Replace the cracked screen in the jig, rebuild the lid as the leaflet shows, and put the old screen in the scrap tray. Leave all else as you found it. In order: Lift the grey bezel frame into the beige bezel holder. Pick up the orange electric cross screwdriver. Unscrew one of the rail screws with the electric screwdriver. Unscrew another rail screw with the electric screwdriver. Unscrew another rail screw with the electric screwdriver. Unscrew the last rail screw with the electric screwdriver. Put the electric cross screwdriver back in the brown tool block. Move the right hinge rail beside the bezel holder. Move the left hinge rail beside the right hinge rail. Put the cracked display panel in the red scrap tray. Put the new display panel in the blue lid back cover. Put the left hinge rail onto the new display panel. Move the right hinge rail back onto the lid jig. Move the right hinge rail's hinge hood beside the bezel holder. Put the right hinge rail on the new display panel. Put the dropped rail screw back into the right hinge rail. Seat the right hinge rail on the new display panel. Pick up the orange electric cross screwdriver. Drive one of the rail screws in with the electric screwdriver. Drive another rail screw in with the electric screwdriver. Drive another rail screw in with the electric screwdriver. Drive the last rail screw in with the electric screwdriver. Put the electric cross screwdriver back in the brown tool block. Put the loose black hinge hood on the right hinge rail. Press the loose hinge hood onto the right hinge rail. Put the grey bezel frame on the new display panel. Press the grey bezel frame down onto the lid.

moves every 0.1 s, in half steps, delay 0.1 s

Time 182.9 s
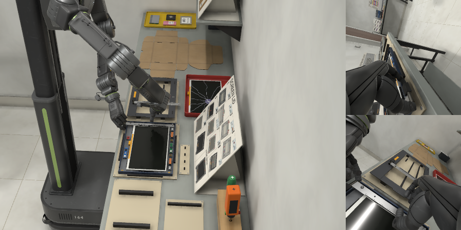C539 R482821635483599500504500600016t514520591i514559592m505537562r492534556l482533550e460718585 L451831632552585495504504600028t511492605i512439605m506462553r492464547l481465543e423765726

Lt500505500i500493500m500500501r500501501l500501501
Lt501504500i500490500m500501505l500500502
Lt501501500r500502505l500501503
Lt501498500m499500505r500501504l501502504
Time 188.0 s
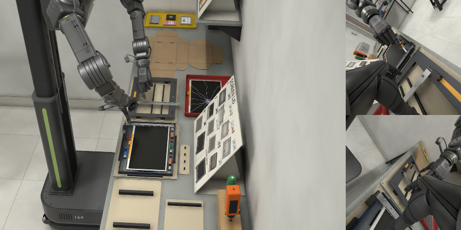C539 R459817634537593499503500600057t513491604i513585605m505537562r492534556l482533550e437717566 L475817676520598498504501600060t512510603i513411604m505463562r492466556l482467550e455743766

R487500623502496479500t500502500i500496500m499500500r499500500l501500500e535570558 L579514475503494528500t501492495i500510495
R503502634t500503499i500495500m500500501r499500500 L553520466501492516500t500489488i500513487
R512502636504496497500t500498499i500500499m500500501r500500501l500500501 L521518472t500490487i500512487
R511500632t500506501i500495501m501500499r500500499l500500499 Lt500491490i501510491
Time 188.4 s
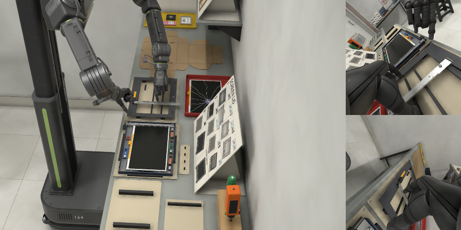C539 R456817655550586500502499600045t513500605i513578606m505537563r491534555l482533550e443731577 L489820672500600500502500600036t513494597i512428597m505463562r492466556l482467550e468735751

R509498614t500501500i500498500m500500499r501500500l500501500e557538585 Lt501489495i501510497
R507498590502498500500t500502499i500498499m500500501l501500500e544528571 L498500500500498498500t501491499i501507500
R504498554t500499499m500500501l500500501 L498500500t500496499i500503499r500500499
Rt500501499i500498499 Lt500502500i500502500r500501500
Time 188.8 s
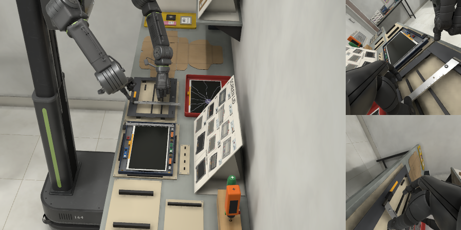C539 R458817672550586501501498600041t513502605i513576606m505537562r492534555l482533550e449736588 L489821671500600500501500600021t513484591i514438592m505463562r492466556l482467550e468735750

R499498506t500503500 Lt501500500i500502500
Rt500508500i500491500m500500499r499500499l500500499 Lt500499500
Rt500501500i500499500r499500500l501500500 Lt500496500
Rt500501500 Lt500497499i501504499r500499500
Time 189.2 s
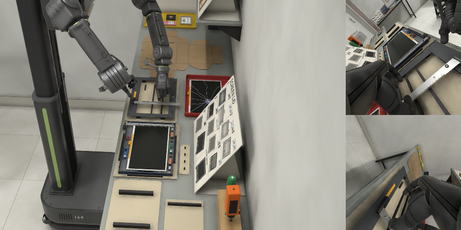C539 R458817675550586502501497600034t513506605i513570605m505537562r492534555l482533550e451737591 L489821670500600500500500600019t514483591i514440592m505463562r492467556l482467550e468736750

Lt500493498i501509497m500500498r500500498l500500498
Rm500500501 Lt500499500i500501500m500500501r500499500l500501500
R498500500 Li499497501m500500501l500500501
Lr500500501l500500501
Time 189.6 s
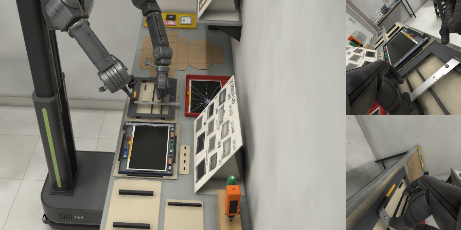C539 R458817675550586502500497600036t513506605i513573605m505537562r491534555l483533550e451737591 L490821670500600500500500600011t514478589i515446590m505463561r492467555l482467549e468736750

hold
R498500500 Li500499500
hold
hold
R500524500 L498516500
